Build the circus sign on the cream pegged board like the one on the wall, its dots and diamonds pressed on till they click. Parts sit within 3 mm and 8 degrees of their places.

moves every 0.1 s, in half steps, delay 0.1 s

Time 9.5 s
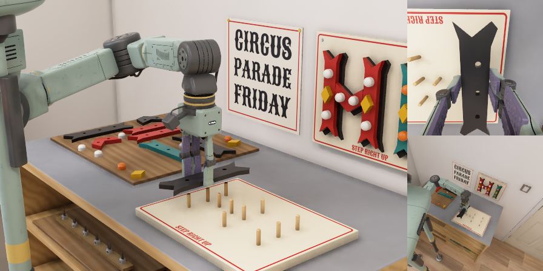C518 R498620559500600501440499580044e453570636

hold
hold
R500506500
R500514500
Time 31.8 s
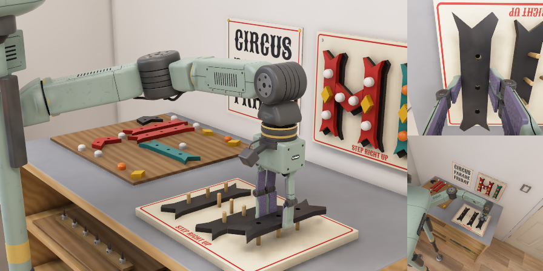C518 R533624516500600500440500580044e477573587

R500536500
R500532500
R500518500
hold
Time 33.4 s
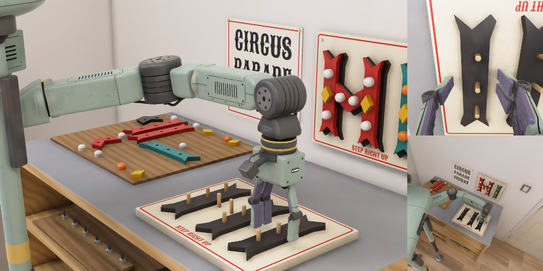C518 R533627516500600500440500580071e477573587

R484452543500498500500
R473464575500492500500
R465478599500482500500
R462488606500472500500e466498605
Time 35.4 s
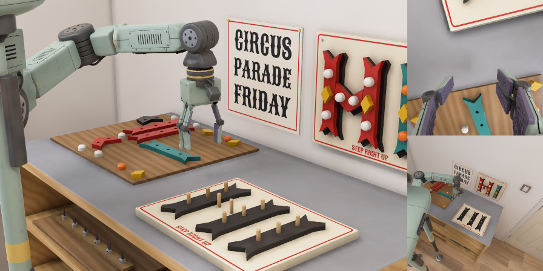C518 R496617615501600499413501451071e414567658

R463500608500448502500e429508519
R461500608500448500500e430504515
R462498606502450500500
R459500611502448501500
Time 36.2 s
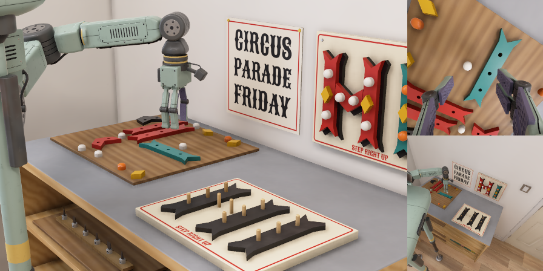C518 R480617660500600499469499405071e389568662

R461500608500448500500
R461500608500448500500
R461500608502448501500
R462500606502450501500
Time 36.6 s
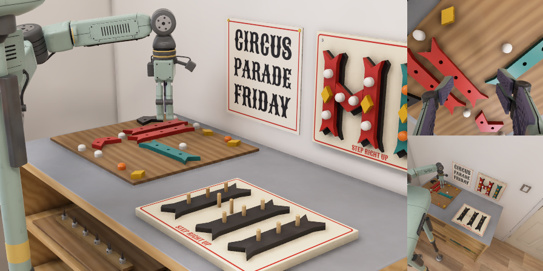C518 R472617682500600499505499400071e384567662

R461502608502448500500
R461502610502448500500
R460508607502456500500
R462512606500464500500
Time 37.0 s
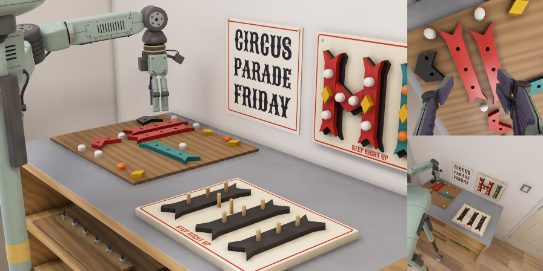C518 R464617701500600500536499407071e384568662

R464524604500474500500
R467532592502484501500
R478538563
R490538533
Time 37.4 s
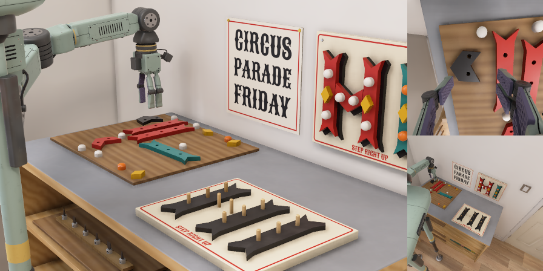C518 R456622724500600499555499417071e391572663

R498526511
R500512502502500500500
R502502500
hold
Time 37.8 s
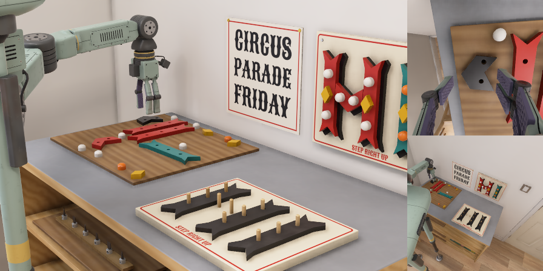C518 R455626726500600500555500417071e391573663

hold
R502508500
R504518499
R504528499
R502532500
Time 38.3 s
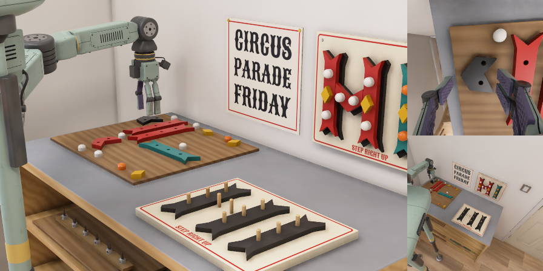C518 R456629726500600500555500417071e391575664

R500528500
R500520500
R500512500
hold
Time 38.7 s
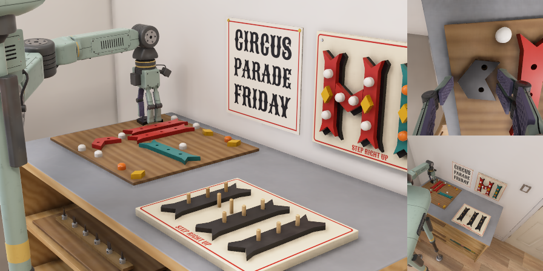C518 R456634726500600500555500417071e390577664

hold
hold
R500498500500498500478
hold
R500500500500500500500
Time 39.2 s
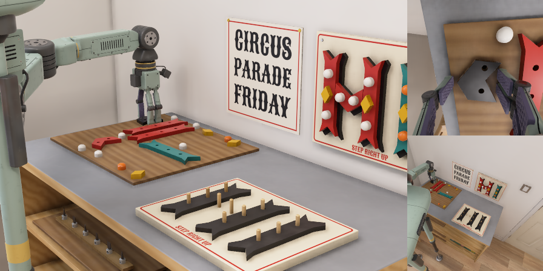C518 R456634726500600500556500417066e390577664

hold
hold
hold
hold
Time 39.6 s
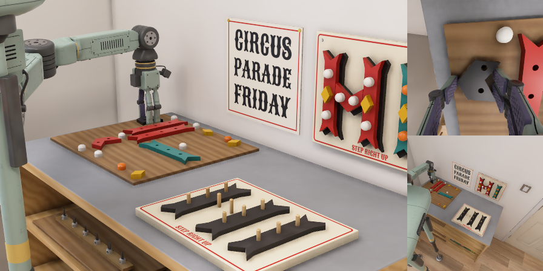C518 R456634726500600500556500417058e390577664

hold
R500490500
R500474500
R504450491500502500500
R507432478500504500500
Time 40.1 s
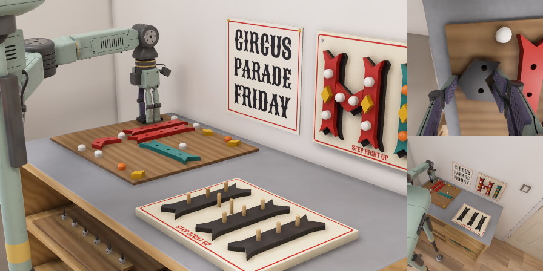C518 R456631726500600500556500417058e390575664

R513430452500516500500
R522446423498534500500
R529466407498550500500
R529482407498562500500
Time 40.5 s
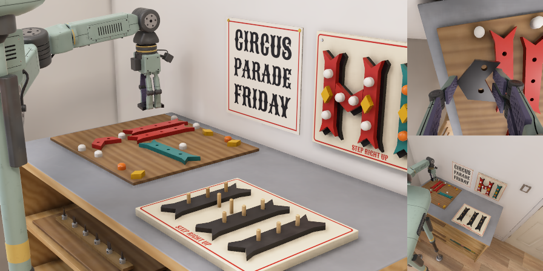C518 R459618715500600501541500409058e385568662

R527492409498570500500
R526498411498572500500
R526500411498572500500
R525502416498570500500e494512501
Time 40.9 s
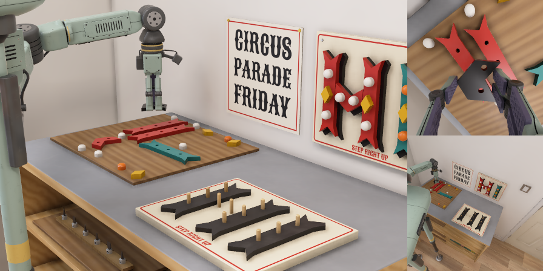C518 R465616696500600501494501400058e381567662

R526502413498572500500
R526500413498572500500
R526498413500572500500
R525500416500570500500
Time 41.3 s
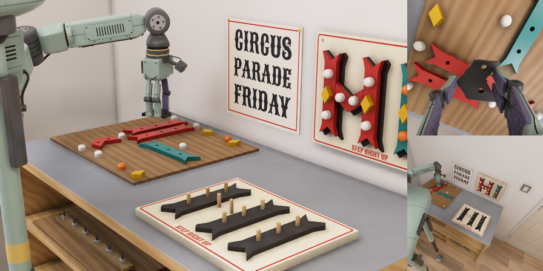C518 R469617681500600500451500413058e382569662

R525502416498568500500
R525500416498570500500
R526500413498572500500
R526500413498572500500
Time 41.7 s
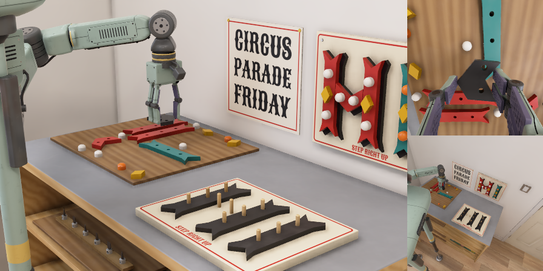C518 R475617661500600501412500452058e386570663

R526500413498570500500
R525500416500570500500
R524500414500572500500
R525500416500570500500e542492496
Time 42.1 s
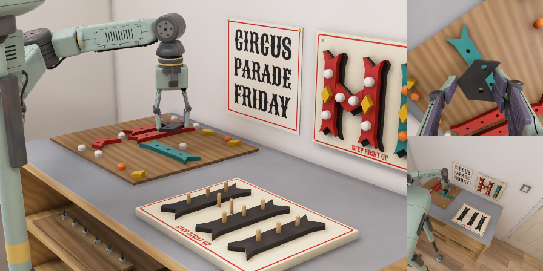C518 R480617643500600501400500501058e395571663

R525500416498568500500e543478492
R524500414498570500500e549482490
R526500413498570500500
R526500413500572500500
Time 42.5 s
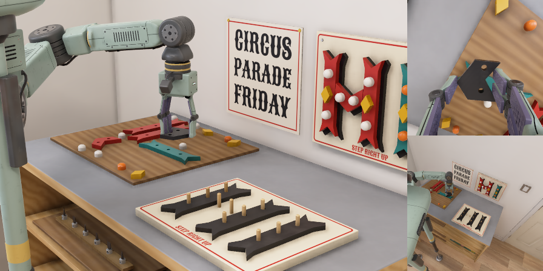C518 R485617626500600500413500549058e405568661

R526500413500570500500
R525500416500570498500
R525500416498570499500
R525500416498570500500
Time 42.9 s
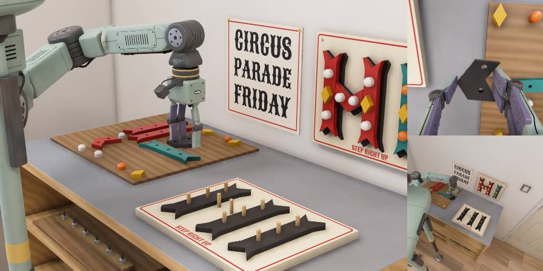C518 R491617608500600501447500585058e418570658

R526500413500570500500
R526500413500570500500
R525500416500570500500
R523500418500570500500
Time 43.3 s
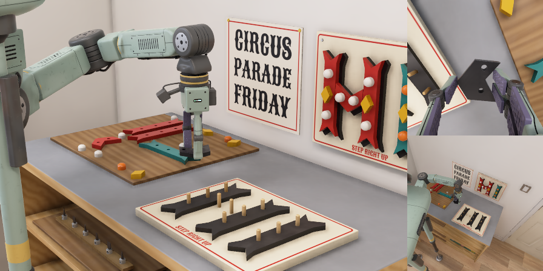C518 R496617591500600500495500600058e433571651

R524500414500570500500
R526500413498572500500
R526502411498570500500
R526502405498566499500
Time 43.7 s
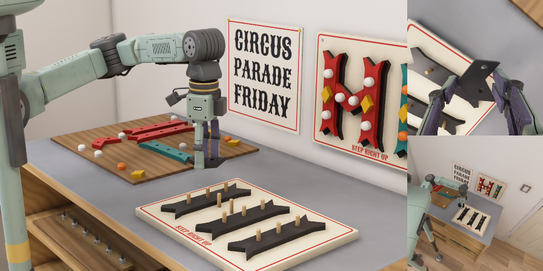C518 R501617573499600500544500590058e448572641

R529504398500556498500
R532508395500540498500
R526512413500522498500
R518518440
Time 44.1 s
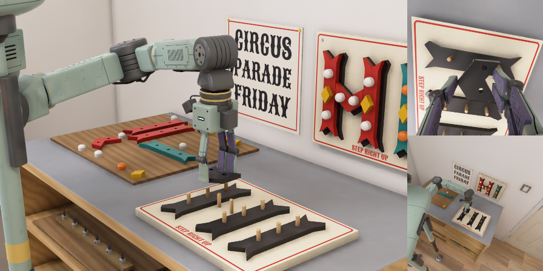C518 R507618553500600500572500569058e461573627

R509516469500502498500
R503510489
hold
hold
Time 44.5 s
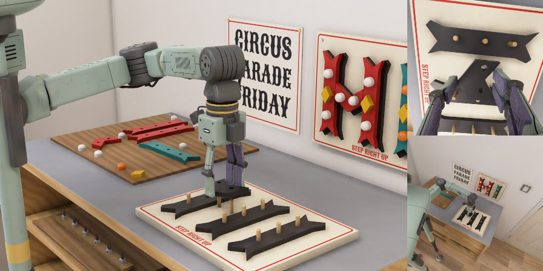C518 R509621547500600500574500567058e463573624

hold
R500506500
R500514500
R500520502
R500522502
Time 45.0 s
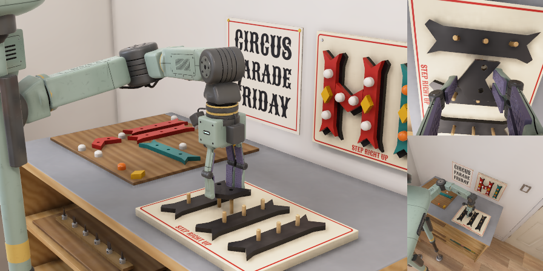C518 R509622547500600500574500567058e463574624

R500528500
R500534500
R500534500
R500530500
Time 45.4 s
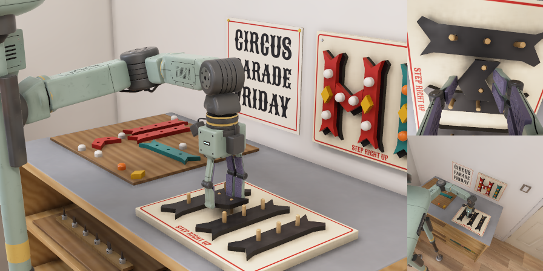C518 R509629547500600500574500568058e463578625

R500518500
R500508500
hold
hold
R500500500500500500513
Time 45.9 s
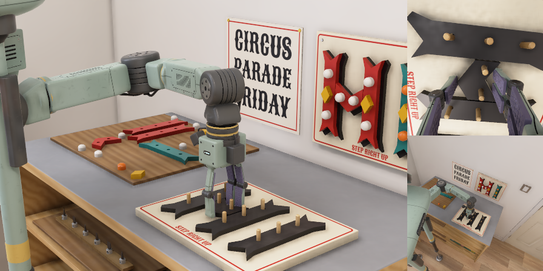C518 R509632547500600500574500568058e463579625

hold
hold
hold
hold
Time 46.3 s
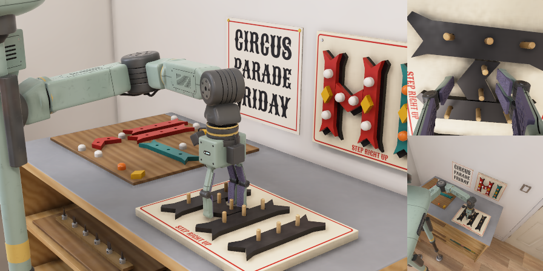C518 R509632547500600500574500568071e463579625

hold
R500490500
R500472500
R500454502
R498444507
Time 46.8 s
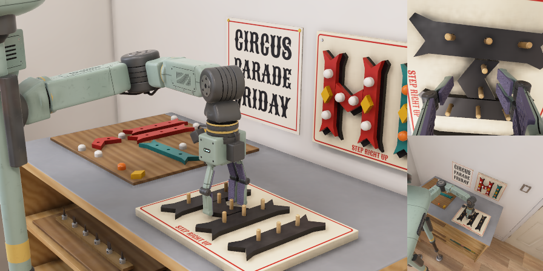C518 R509628547500600500574500568071e463576625

R492444527500496500500
R480456562500492500500
R471472592500484500500
R466484605500474500500
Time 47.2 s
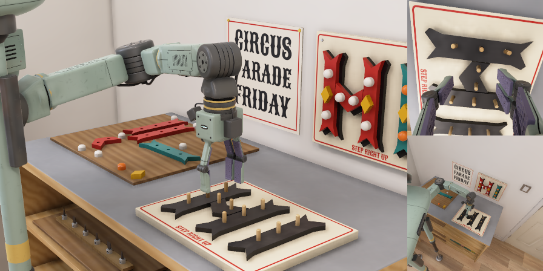C518 R506618556501600500571499570071e456572633

R465492611500466502500
R464498614500462502500e419512573
R465502611500462502500
R464502614500460502500
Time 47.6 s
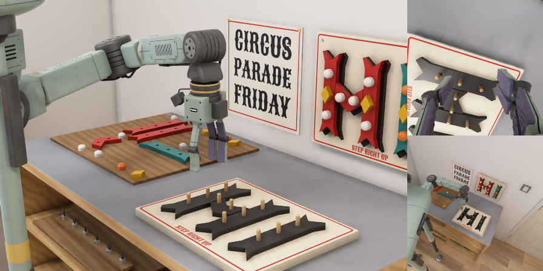C518 R500616575501600500556500583071e444573644

R465500611500460500500
R463500612500460500500e398472546
R465500611500462502500e400466537
R465498611500462502500
